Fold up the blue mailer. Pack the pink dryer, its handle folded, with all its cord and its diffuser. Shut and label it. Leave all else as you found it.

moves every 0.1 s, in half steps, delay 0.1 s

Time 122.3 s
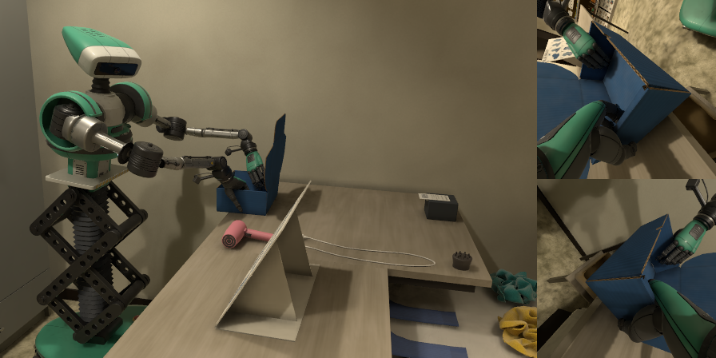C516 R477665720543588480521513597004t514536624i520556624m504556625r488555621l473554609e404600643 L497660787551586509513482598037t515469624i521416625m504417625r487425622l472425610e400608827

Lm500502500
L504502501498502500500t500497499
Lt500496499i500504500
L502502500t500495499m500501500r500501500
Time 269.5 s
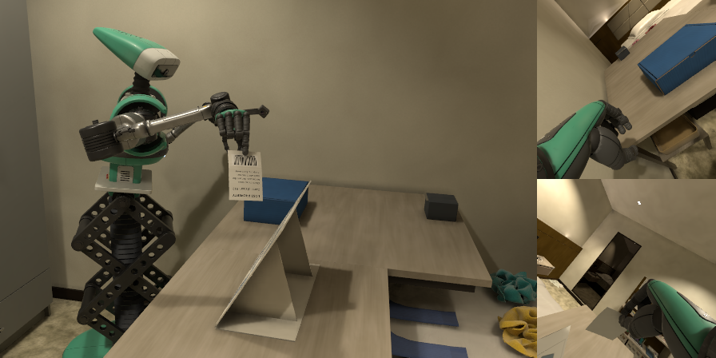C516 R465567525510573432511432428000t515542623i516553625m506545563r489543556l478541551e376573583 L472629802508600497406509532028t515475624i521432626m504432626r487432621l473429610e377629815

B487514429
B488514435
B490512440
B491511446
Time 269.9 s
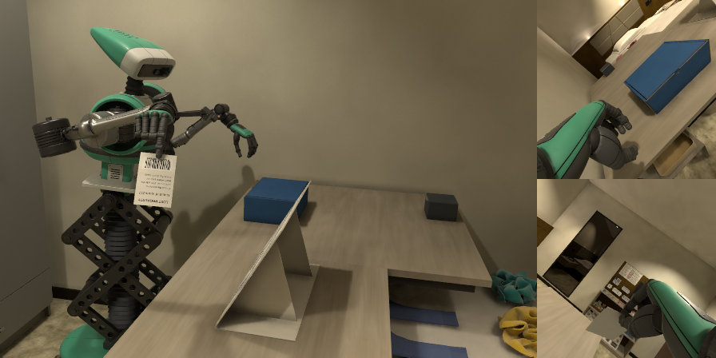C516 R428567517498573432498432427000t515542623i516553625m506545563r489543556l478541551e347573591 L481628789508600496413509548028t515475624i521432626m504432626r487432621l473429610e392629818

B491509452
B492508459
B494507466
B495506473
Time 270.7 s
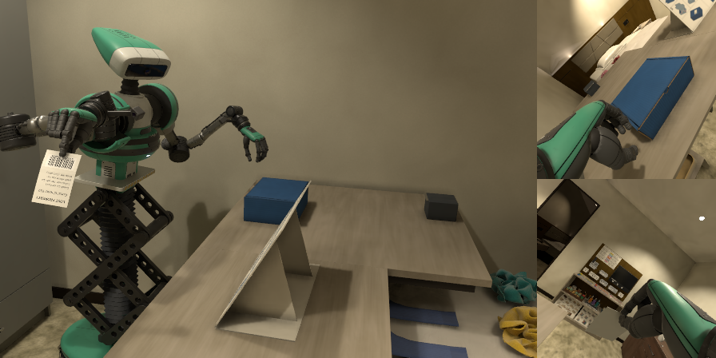C516 R387567516486573433485432429000t515542623i516553625m506545563r489543556l478541551e323573601 L489629773507600495423509563028t515475624i521432626m504432626r487432621l473429610e405629818

hold
hold
hold
hold
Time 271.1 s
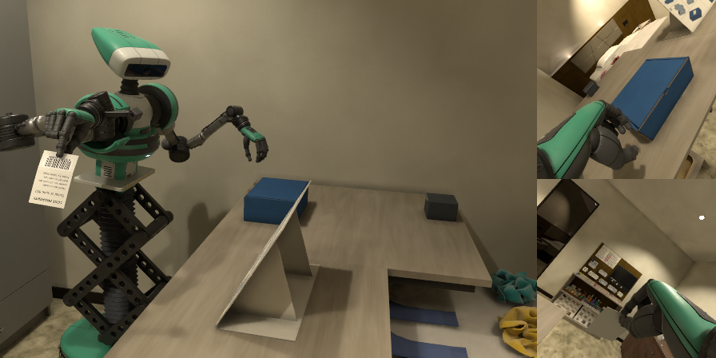C516 R387567515486573433485432429000t515542623i516553625m506545563r489543556l478541551e324573601 L489629773507600495423509563028t515475624i521432626m504432626r487432621l473429610e404629818

hold
hold
R547510525500490500500 Lt500502500i500498500m500498500r500498500l500498500
R596518552500480500500 Lt500504500i500496500m500496500r500496500l500496500
R625524567502474500500
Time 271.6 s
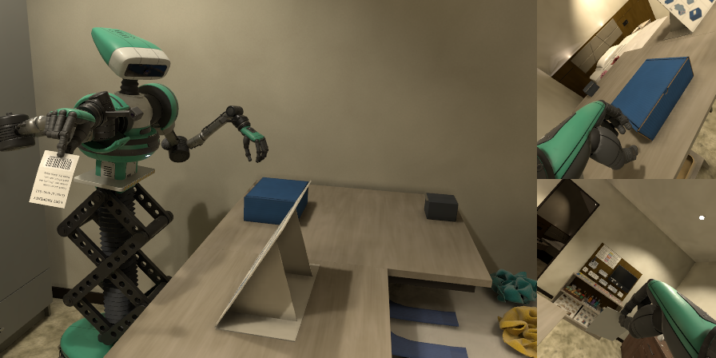C516 R393568518489573433488432428000t515542623i516553625m506545563r489543556l478541551e326573599 L489628773507600495423509563029t515476624i521431626m504431626r487431621l473429610e404629818

R624524565502474500500
R622526564502474500500
R620526564500474500500
R622526564500474500500
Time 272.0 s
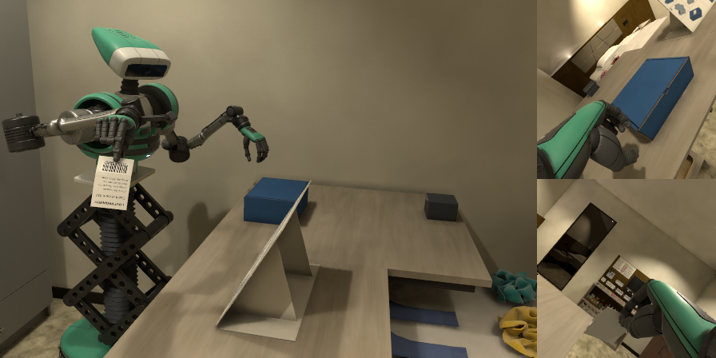C516 R418573531500574432501432426000t515542623i516553625m506545563r489543556l478541551e337573594 L489629773507600495423509563035t515479624i521428626m504428626r487428621l473426610e404629818

R622526564502474500500
R621524566502472500500
R619524568502472500500
R611524576502474500500
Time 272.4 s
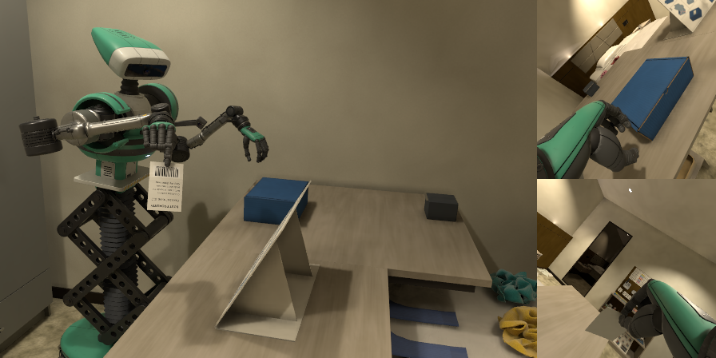C516 R444578544512574434515433428000t515542623i516553625m506545563r489543556l478541551e351574590 L489629773507600495423509563036t515479624i521428626m504428626r487428621l473426610e404629818

R600524586500474500500
R589524597500474500500
R580526607502472500500
R574524614502472500500e557504502
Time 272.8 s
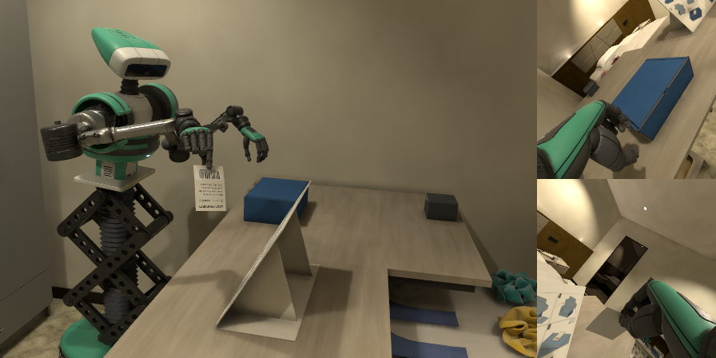C516 R464583562524574437528433431000t515542623i516553625m506545563r489543556l478541551e365577589 L489629773507600495423509563036t515479624i521428626m504428626r487428621l473426610e404629818

R571524617500472500500e561502505
R571522617500474498500
R571526617502474500500
R571526617502474500500
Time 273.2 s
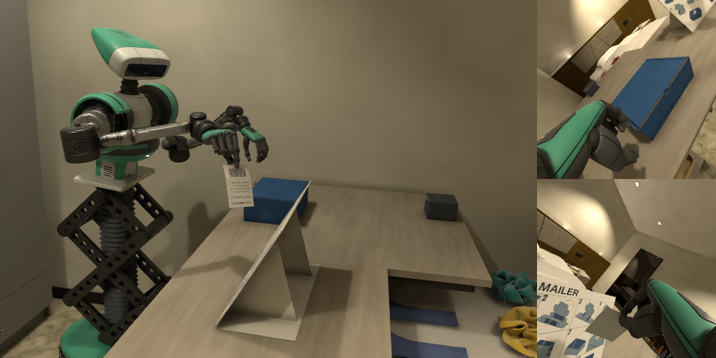C516 R479589586535575443541433437000t515542623i516553625m506545563r489543556l478541551e378578591 L489629773507600495423509563036t515479624i521428626m504428626r487428621l473426610e404629818

R569526617502472500500
R564526620502472500500e568510524
R556524620502474500500e567508528
R541522622502474500500e562508530
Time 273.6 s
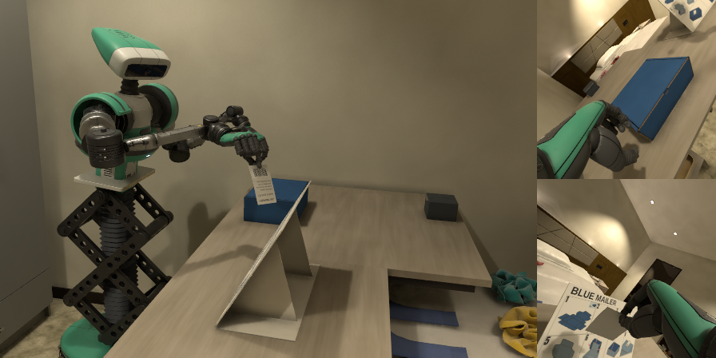C516 R495594613545575452553434447000t515542623i516553625m506545563r489543556l478541551e393581596 L489629773507600495423509563036t515479624i521428626m504428626r487428621l473426610e404629818

R526524622502474500500e554514530
R513522625500474498500e546516528
R505524627500474498500e546512530 L500500498
R500524628502474500500 L510500494500504502500
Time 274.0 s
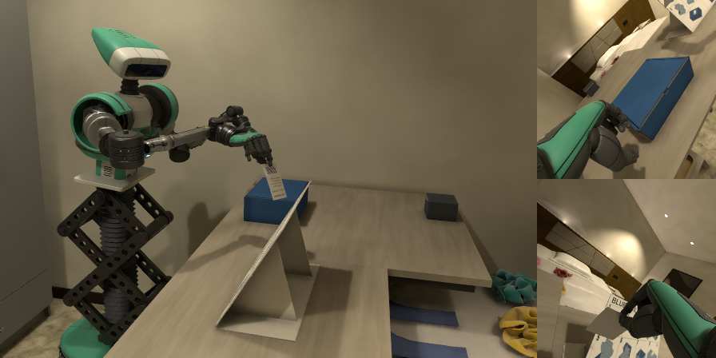C516 R499599635552576460561434455000t515542623i516553625m506545563r489543556l478541551e404584602 L489629773507600495423509563036t515479624i521428626m504428626r487428621l473426610e404629818

R500522628502474500500 L524498488499510506500
R500524628502474500500e550516546 L556498473497522512500
R502524629502474500500e551514550 L585500458495532519500
R503522627502476500500e550512554 L604500450494536523500e635454456
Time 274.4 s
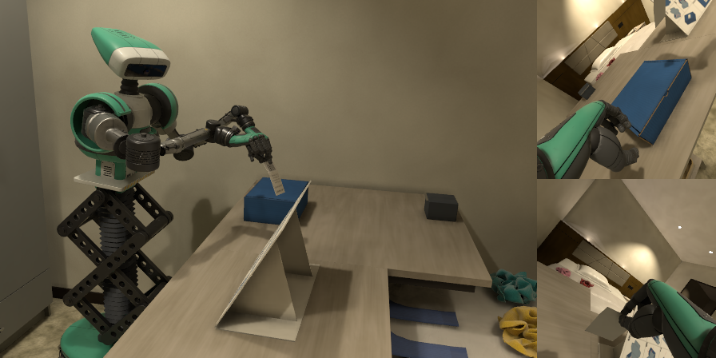C516 R500604665559576472569435468000t515542623i516553625m506545563r489543556l478541551e414586611 L499629768498600493431504573036t515479624i521428626m504428626r487428621l473426610e419624817

R503524627502476500500e549516560 L606500449494538523500e633454431
R506524623500476500500e546516563 L595506450493538519500
R508526622499478496500e544518569 L579516458494532515500
R510526612497486487500e542520579 L549536471496520509500
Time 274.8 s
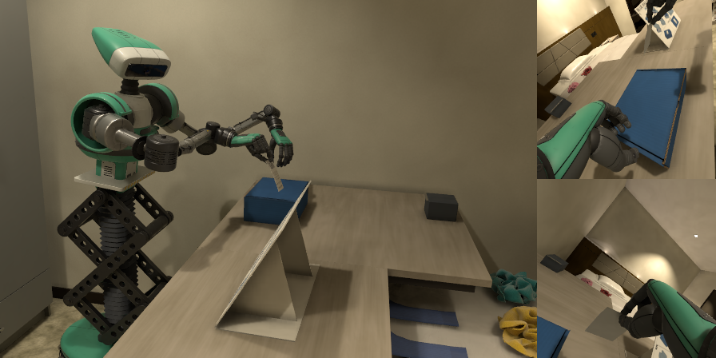C516 R501608687562576481573435478000t515542623i516553625m506545563r489543556l478541551e424590624 L515630759482598492449498586036t515479624i521428626m504428626r487428621l473426610e443614802

R514524607495494478500e540522587 L524550486
R517524601492498473500e533524595 L507560496
R518526600493500471500e528524600 L500558498
R520526598495500472500e521522604 L500546500
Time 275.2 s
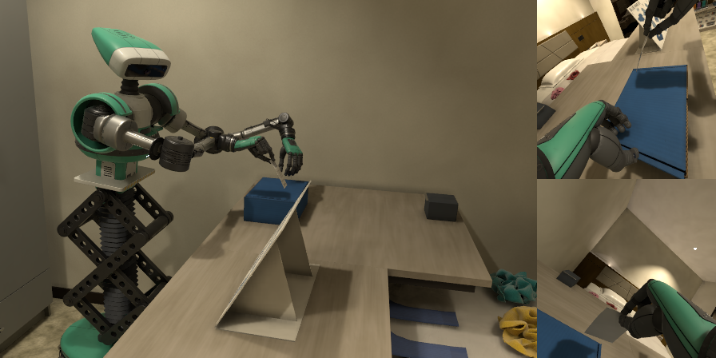C516 R505613709573566480564424484000t515542623i516553625m506545563r489543556l478541551e431594643 L520640757478597492455497589036t515479624i521428626m504428626r487428621l473426610e444615799

R520526592494500474500e510532600 L500534500
R514516559496500483500 L500520500
Lr500498501
R504502501
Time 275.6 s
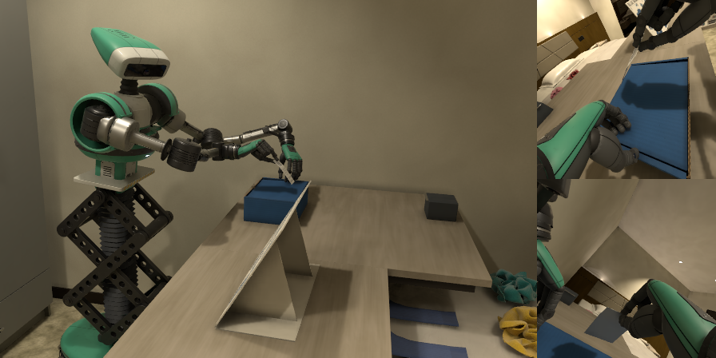C516 R509617724582553478551415486000t515542623i516553625m506545563r489543556l478541551e433599657 L520644757480598491455498589035t515479624i521428626m504429625r488428621l473426610e443616799

R502502499500498500500 Lm500498500
hold
R504500499 Lm500498501
R503512505e494516507 Lr499497502
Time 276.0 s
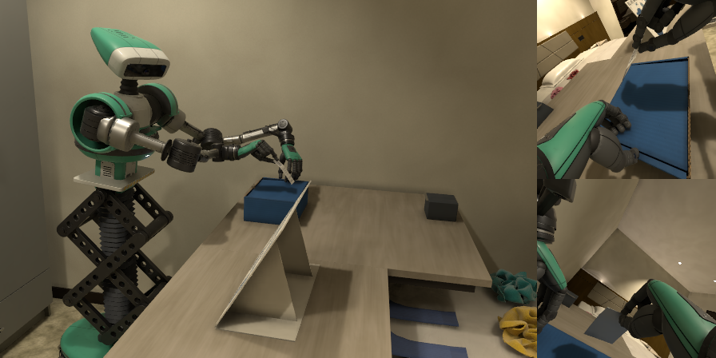C516 R509617724582553479551415487000t515542623i516553625m506545563r489543556l478541551e433599657 L520644756480598492455498589036t515479624i521428626m504428625r488428621l473426610e443616799

R497534512500504500500e485544519 Lt499499500m499498501
R494548515e479556526
R498542510e481546518
R500532502500500502500e486530507 Lr499496502
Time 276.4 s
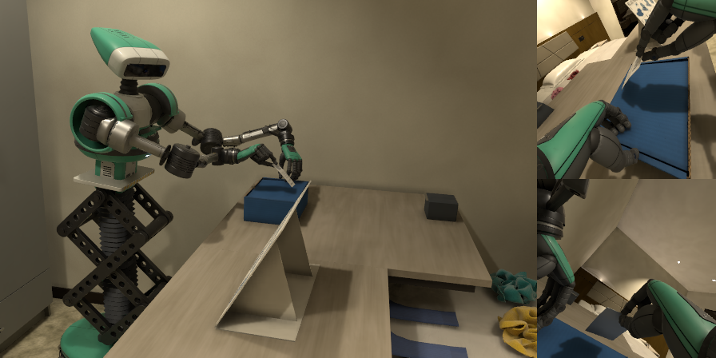C516 R508624726582553477551415486000t515542623i516553625m506545563r489543556l478541551e429607660 L520644756481598492455499589036t515479624i521428626m504428625r488428621l473426610e443616799

R496530499501500504500e487526501 Lm500498501
R494530499502500507500e486528498
R490528499502500509500e482534499 Lr499495501
R488526499502500509500e478536498 Lt499498500
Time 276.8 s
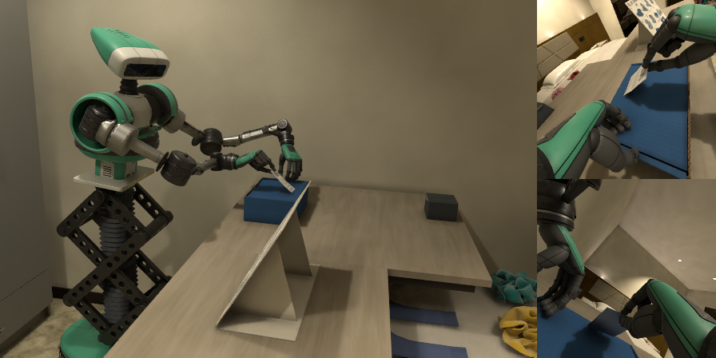C516 R506630726580556478554417485000t515542623i516553625m506545563r489543556l478541551e426613660 L520644756481598491455499589036t515479624i521428626m504428625r488429622l473426610e443616799

R488526499502500509500e480532499
R488526499502500507500 Lr498495501
R487528501502500507500 Lr498495501
R489528501502500509500
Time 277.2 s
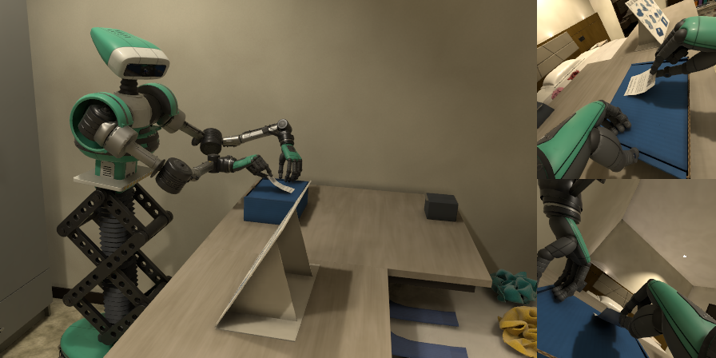C516 R503634726577560478558420484000t515542623i516553625m506545563r489543556l478541551e423618660 L520644757481598491454499589036t515479624i521428626m504427625r488428621l473426610e443616799

R490528499502500509500 Lm501499501r499494502
R492522498500500506500
hold
R502504500
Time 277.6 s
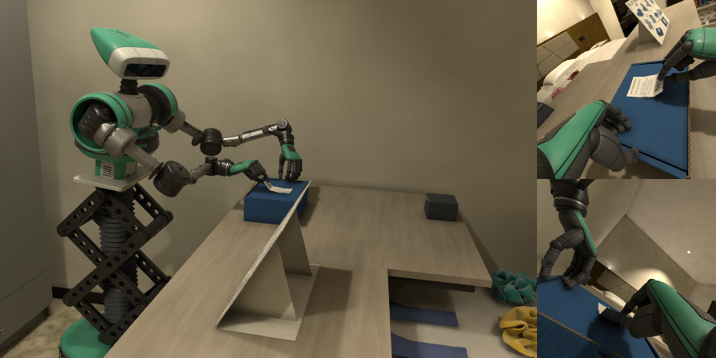C516 R500639726574564479561423483000t515542623i516553625m506545563r489543556l478541551e421620659 L520644757481598491454499589036t515479624i521428626m504427625r487428621l473426610e443616799

hold
hold
hold
Lm500499501
R506502501
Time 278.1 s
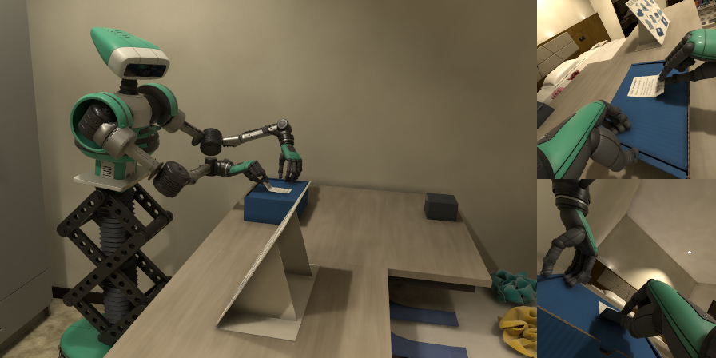C516 R500639726574564479562423483000t515542623i516553625m506545563r489543556l478541551e421620659 L520644757481598491454499589036t515479624i521428626m504428625r487428621l473426610e443616799

hold
Lm499499501r499493502
R504502499
hold
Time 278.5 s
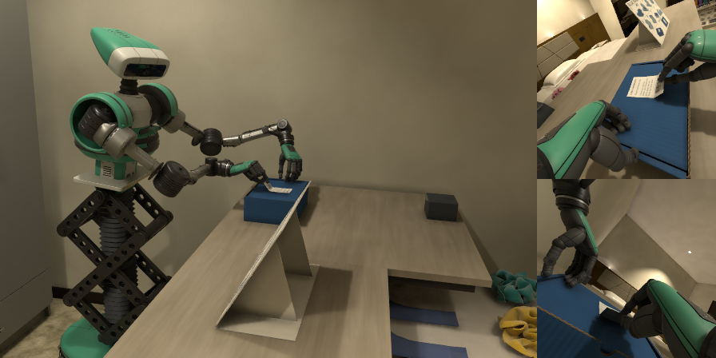C516 R500639726574564479561423483000t515542623i516553625m506545563r489543556l478541551e421620660 L520644757481598491454499589036t515479624i521428626m504428626r487428622l473426610e443616799

hold
R508500500503500511500t500505499i501494498 L500520500
R513498499505500520500t501500500i500499500 Lr499493501
R515498498508498525500t500499500i500501500
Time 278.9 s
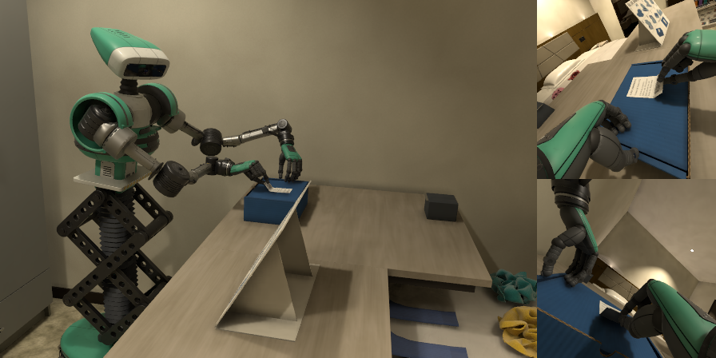C516 R501639726569570481568429481000t515542624i516553626m506545563r489543556l478541551e422620660 L520644757481598491454499589036t515479624i521428626m504428626r487428622l473426610e443616799

R515498498506498524500t500498500i500502500e508488494 Lr499492501
R517498498506498524500t500498500i500502500e516478496 Lm500499500
R517498498506500524500t500497500i500503500e522470495
R517498498508500527500t500490500i499509500m500499504r500499502l500500502e522466495
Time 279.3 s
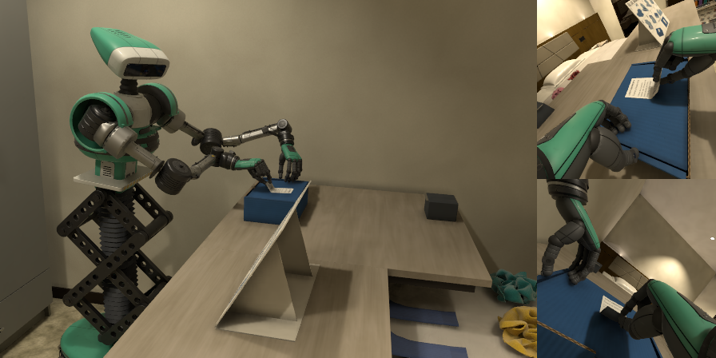C516 R503639725556581485579442479000t515539624i516556625m506545563r489543556l478541551e424616659 L520644757481598491454499589036t515478624i521428626m504427625r487426621l473426610e443616799

R515498498508500527500t500481500i499514500r500498506l500499503e522464495 Lr500494502
R517498498506500526500t500474499i498518500m500499508r500499505l501497504e521462497
R515500498506500524500t501470498i499519500m500500505l501499505e519462497
R515498500506500524500t501471497i499517500m500501504r500500502e519462499 Lm499499501r499494502
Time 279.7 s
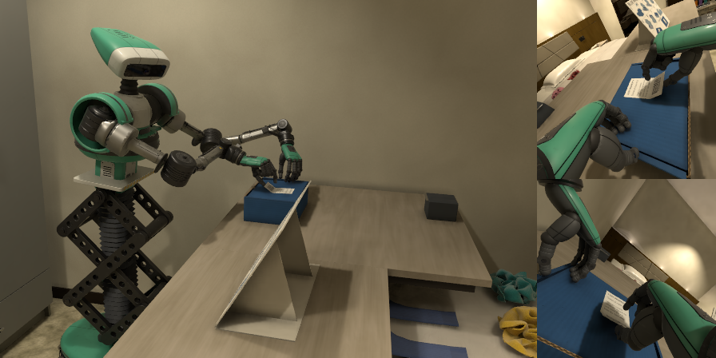C516 R505639725543590488586456477027t514516623i515574625m506544570r490541561l479539555e429609658 L520644757481598491454499589036t515479624i521428626m504427625r488427621l473426610e443617799

R515500498508500525500t501477497i500511500m500500504r500500502e517462498
R517504496508500527500t502488498l500500502e516464500
R519502497506500526500t502496499r500500502e514462502 Lr499495502
R517504498506498524500t501502500r500500502e514464503
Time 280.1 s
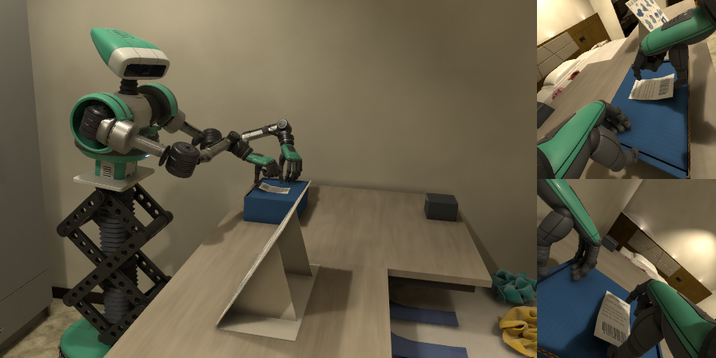C516 R508639724525597493593474475055t517494621i515584625m506544574r490541564l478539559e432601658 L520644757481598491454499589036t515479624i521428626m504427625r487427622l473426610e443617799

R517504498506498524500t500506501l501500501e511464505
R517506496506500524500t501509501e511464507
R517506496506500524500t500507501r500499501e510466511 Lm500499500
R518510494506500524500t499507501e507470512
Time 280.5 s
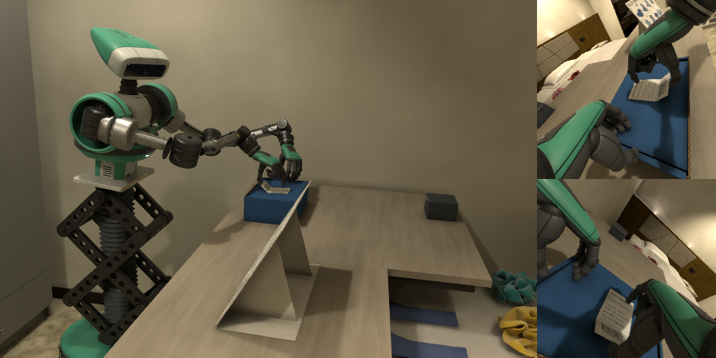C516 R509640724510599497596490474049t517500622i515584625m506544574r490541565l479539559e434594660 L520644757481598491454499589036t515478624i521428626m504427626r487426622l473426610e443617799

R520514493506500524500t498506501e506472516 Lr500495501
R520516493506502524500t498506501e505482522 Lm500501500
R521520491506502524500t499506500 Lr500496501
R521524491503500519500t499506500
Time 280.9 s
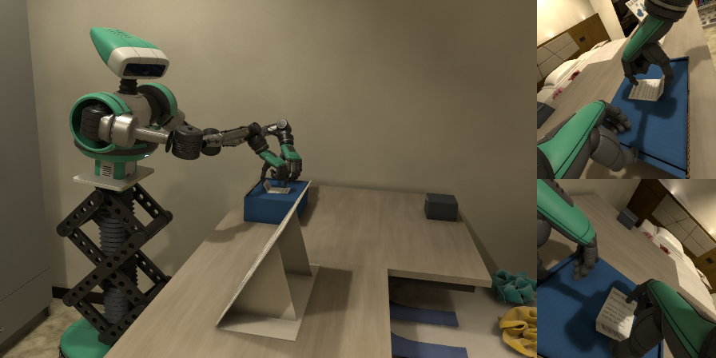C516 R511640724492600503596508474045t516503623i515584625m506544574r490540566l479539559e435589664 L520644757481598491454499589035t515478624i521428626m504427625r487426622l473426610e443616799

R521526491501500513500t500506500e501496521 Lt499500500
Rt498506500e499498512
Rt499506500 Lm501501500r500497501
R508520494t500505501
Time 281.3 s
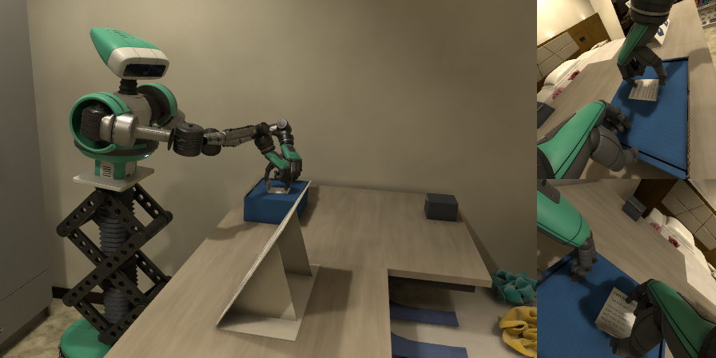C516 R512641723486599504596514474040t516508623i515584625m506544574r490540566l479539559e435588667 L520644757481598491454499589035t515478624i521428626m504427625r487426622l473426610e443616799

R505518495498500500500t499505501
hold
Lr500497502
hold
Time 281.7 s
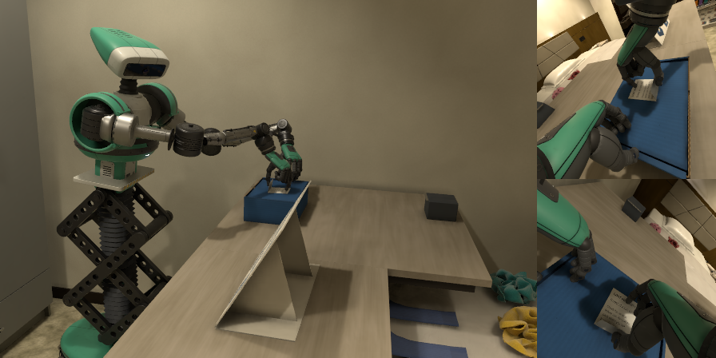C516 R513641723487599504596513474034t516514624i515583625m506544574r490540566l479539559e435588667 L520644757481598491454499589035t515479624i521428626m505428625r488426622l473426610e443616799

R494516499 Lm499500500r500498502
R479516501t499499500i500503500
R468516504t499498500 L500522500
R462516505t500497500 Lr499497501
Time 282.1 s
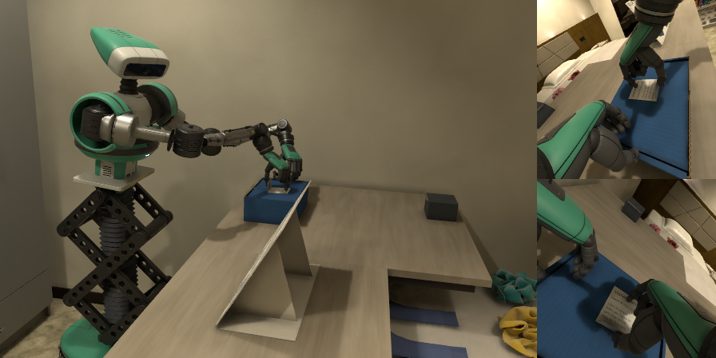C516 R510642724488599504596512474038t516514624i515590625m506544574r490540566l479539559e435589664 L520644757481598491454499589036t515479624i521428626m504428625r488427622l473426610e443616799

R459514508i500494501
R452512510t499494500i500490501 Lm500499500
R447512513500500506500t498492500i501488501e499506479
R449512512i501489501
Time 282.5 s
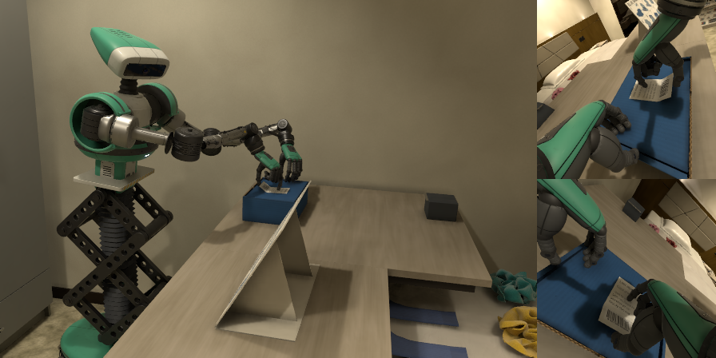C516 R499642726489599504596512474040t516510624i514586625m506544574r490540566l479539559e435591659 L520644756481598491455499589036t514480624i521428626m504428625r488427621l473426610e443616799

R451512512t499499501
R455510513503498505500i501494501 Lt500498500
R466510512509486504500 Lm501499501r498497502
R485510511518468503500i501497500 Lt500497500
